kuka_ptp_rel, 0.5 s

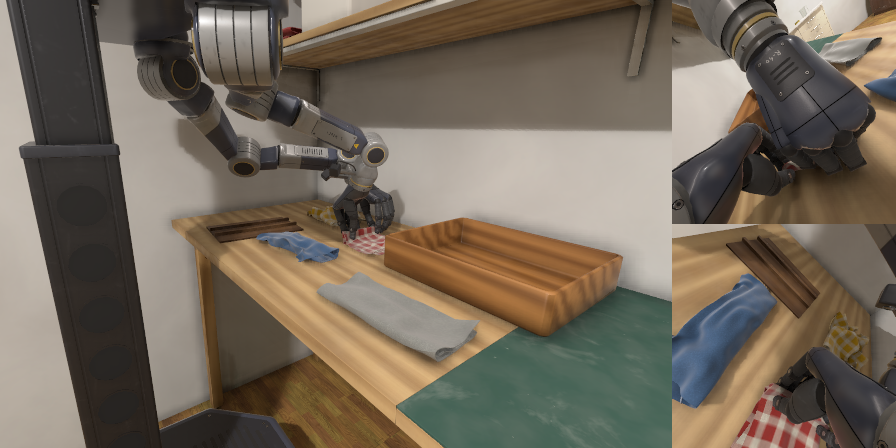R joints -61 80 112 75 -63 -76 -117, 452 24 786, 1 -23 -97, -5 97 -23, 4, tips 14 35 125, 21 53 126, 4 55 125, -13 56 122, -28 56 109. L joints 22 51 -63 53 93 -66 -76, 548 23 788, 1 -23 -97, -5 97 -23, 2, tips 16 -38 125, 21 -55 126, 4 -54 126, -13 -53 122, -28 -56 109. Torso joints 554. Base. Camera -116 -705 1070, 56 78 -27, 81 -58 1

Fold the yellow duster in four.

R: PTP_REL {A1 1.00, A2 2.21, A3 0.38, A4 2.13, A5 0.70, A6 -2.71, A7 -2.58}
R: GRIP(34.0)
R: SET_thumb({thumb_x -0.3, thumb_y -12.8, thumb_z 0.6})
R: SET_index({index_x -0.1, index_y 11.6, index_z -1.0})
R: SET_middle({middle_x 0.0, middle_y 12.6, middle_z 0.1})
R: SET_ring({ring_x 0.0, ring_y 12.4, ring_z -1.0})
R: SET_little({little_x 0.3, little_y 12.4, little_z 0.0})
L: PTP_REL {A1 0.13, A2 2.15, A3 -1.27, A4 3.05, A5 -2.55, A6 -0.89, A7 5.56}
L: GRIP(33.3)
L: SET_thumb({thumb_x -0.3, thumb_y 16.3, thumb_z -0.2})
L: SET_index({index_x 0.3, index_y -18.4, index_z 0.5})
L: SET_middle({middle_x 0.0, middle_y -15.6, middle_z -0.5})
L: SET_ring({ring_x 0.0, ring_y -15.9, ring_z -0.1})
L: SET_little({little_x 0.0, little_y -15.6, little_z 0.0})
SET_torso({t1 -1.2})
